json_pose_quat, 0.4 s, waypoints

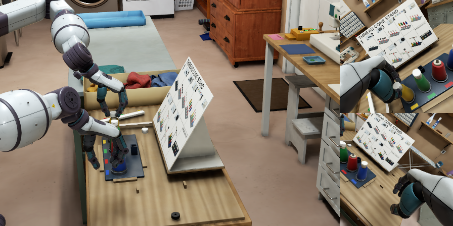R 567 -329 181, 0 0 -100, 98 22 0, 33, tips 21 31 153, 33 84 154, 9 85 154. L 614 120 145, 1 -1 -100, -100 4 -1, 16, tips 21 -37 153, 34 -74 154, 9 -72 154. Base. Camera 563 -1747 971, 13 90 -41, 99 -15 -2
{"right": {"position": [0.567, -0.329, 0.181], "rotation": [0.002, -0.625, -0.781, 0.000], "gripper": 0.033, "thumb": [0.021, 0.031, 0.153], "index": [0.033, 0.084, 0.154], "middle": [0.009, 0.085, 0.154]}, "left": {"position": [0.614, 0.120, 0.145], "rotation": [0.000, -0.692, 0.722, -0.008], "gripper": 0.016, "thumb": [0.021, -0.037, 0.153], "index": [0.034, -0.074, 0.154], "middle": [0.009, -0.072, 0.154]}, "base": [0.000, 0.000, 0.000]}

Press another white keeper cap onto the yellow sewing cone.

{"left": {"position": [0.614, 0.121, 0.145], "rotation": [-0.001, -0.692, 0.722, -0.006], "gripper": 0.018, "thumb": [0.021, -0.036, 0.153], "index": [0.034, -0.076, 0.155], "middle": [0.009, -0.073, 0.155]}}
